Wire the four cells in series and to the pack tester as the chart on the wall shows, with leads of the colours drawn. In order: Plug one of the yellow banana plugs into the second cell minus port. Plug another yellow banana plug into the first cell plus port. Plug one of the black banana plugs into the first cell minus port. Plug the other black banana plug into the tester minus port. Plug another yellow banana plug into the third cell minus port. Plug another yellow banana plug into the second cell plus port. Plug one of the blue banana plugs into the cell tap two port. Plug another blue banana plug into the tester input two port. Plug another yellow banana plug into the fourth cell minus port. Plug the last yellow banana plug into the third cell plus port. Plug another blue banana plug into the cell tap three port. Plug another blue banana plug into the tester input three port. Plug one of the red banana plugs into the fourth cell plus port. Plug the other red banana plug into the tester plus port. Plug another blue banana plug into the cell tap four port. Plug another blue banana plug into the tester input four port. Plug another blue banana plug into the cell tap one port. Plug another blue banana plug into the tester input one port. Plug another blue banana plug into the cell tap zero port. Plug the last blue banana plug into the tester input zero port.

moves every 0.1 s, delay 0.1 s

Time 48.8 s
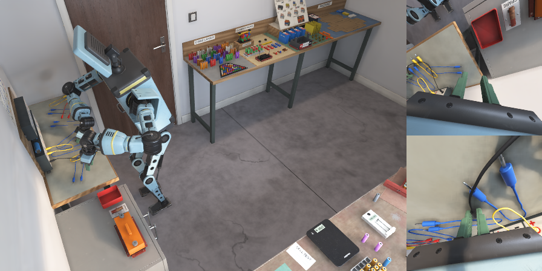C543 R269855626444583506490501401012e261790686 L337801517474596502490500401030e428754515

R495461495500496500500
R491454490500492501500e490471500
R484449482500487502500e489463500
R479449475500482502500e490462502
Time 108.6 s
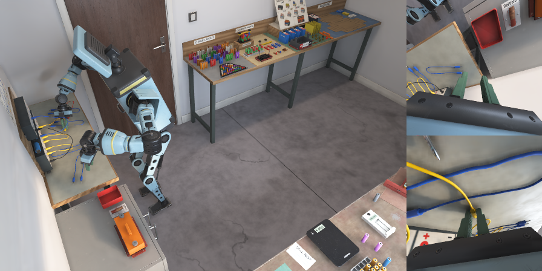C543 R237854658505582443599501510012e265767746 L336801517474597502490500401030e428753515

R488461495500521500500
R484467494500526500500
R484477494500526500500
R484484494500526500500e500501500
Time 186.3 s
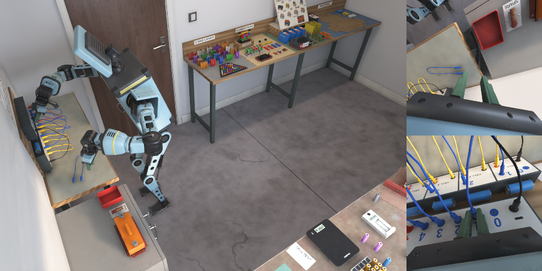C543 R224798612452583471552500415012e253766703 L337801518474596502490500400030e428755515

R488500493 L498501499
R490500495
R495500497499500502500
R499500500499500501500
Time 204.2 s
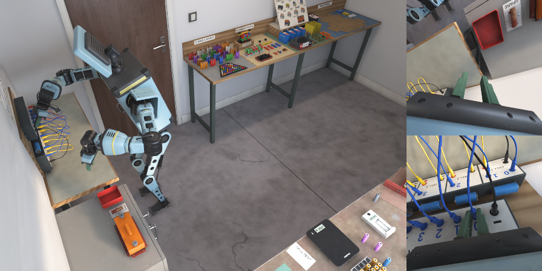C543 R229798602451582470552500415012e253769693 L337802518474596503490500400030e428755515

hold
R499500500
hold
R504494502
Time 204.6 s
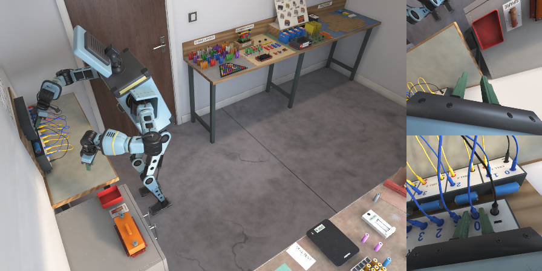C543 R229798602451582470552500415023e253769694 L337802518474596503490500400030e428755515

R511485507
R519476517499501501500
R524472528498502503500
R528470537497502505507e498488530
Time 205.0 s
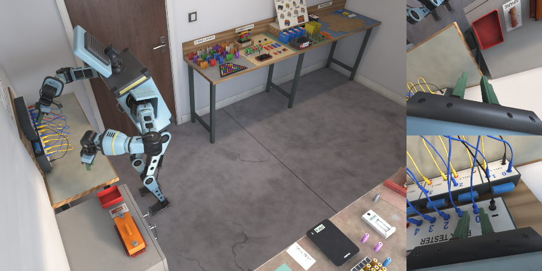C543 R235791607449581470551500414023e253767696 L337802518474596503490500400030e428755515

R530470544496503506500e499486535
R530472546496503506500
R527474543497503506500
R523478536497502505500e503484525
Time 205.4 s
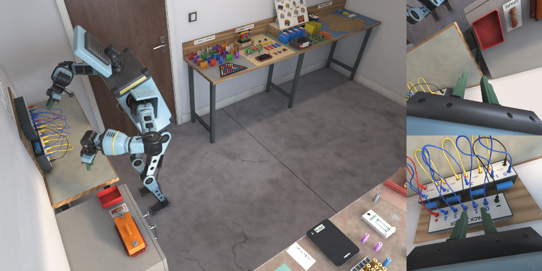C543 R248778625441574467548499412030e253762709 L337802518474596503490500400030e428755515

R518483528498502504500e503479522
R512489519499501503500e503484515
R505494509
hold
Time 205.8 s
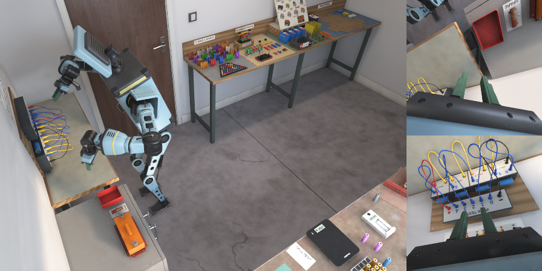C543 R254772635436569466547499411030e254755719 L337802518474596503490500400030e428755515

hold
R500500499
hold
hold
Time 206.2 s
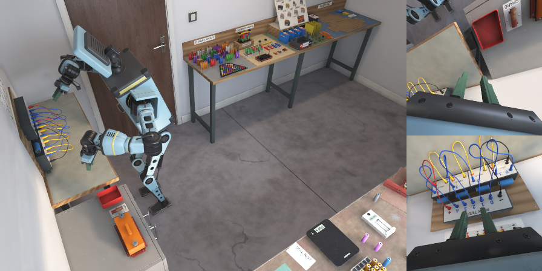C543 R254772635436569466546499411030e254755719 L337802518474596503490500400030e428755515

hold
hold
hold
hold
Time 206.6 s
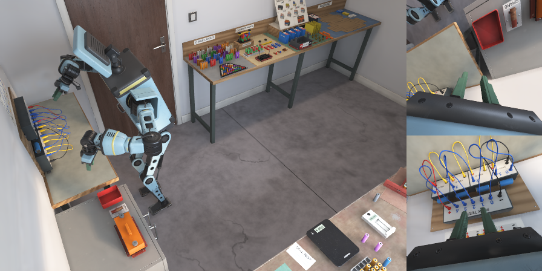C543 R254772635436569466546499411030e254755719 L337802518474596503490500400030e428755515

hold
hold
hold
hold
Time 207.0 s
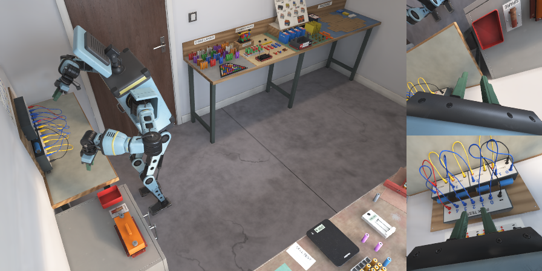C543 R254772635436569466546499411030e254755719 L337802518474596503490500400030e428755515

done
